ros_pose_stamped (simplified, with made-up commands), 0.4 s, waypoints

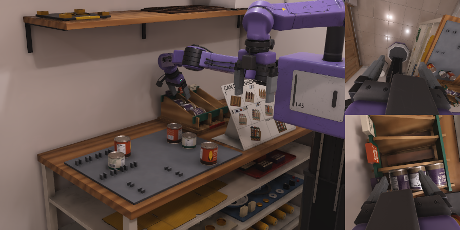R -30 -802 1030, -47 0 -88, 0 100 0, 86. L 489 -18 1288, 0 0 -100, 0 -100 0, 94. Base. Camera 1450 620 1599, -67 -67 -31, -71 70 1
right_pose: {position: {x: -0.0296, y: -0.8015, z: 1.0301}, orientation: {x: 0.001, y: -0.970, z: 0.001, w: 0.245}}
right_gripper: {position: 0.0856}
left_pose: {position: {x: 0.4892, y: -0.0177, z: 1.2883}, orientation: {x: -1.000, y: 0.000, z: 0.000, w: 0.001}}
left_gripper: {position: 0.0940}
base: {forward: 0.0000, left: 0.0000, turn_left: 0.000}

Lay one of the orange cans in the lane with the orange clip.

right_pose: {position: {x: -0.0166, y: -0.7909, z: 1.0758}, orientation: {x: -0.001, y: -0.969, z: 0.003, w: 0.246}}
left_pose: {position: {x: 0.4891, y: -0.0170, z: 1.2884}, orientation: {x: -1.000, y: 0.000, z: 0.000, w: 0.000}}
base: {forward: 0.0000, left: 0.0000, turn_left: 0.001}
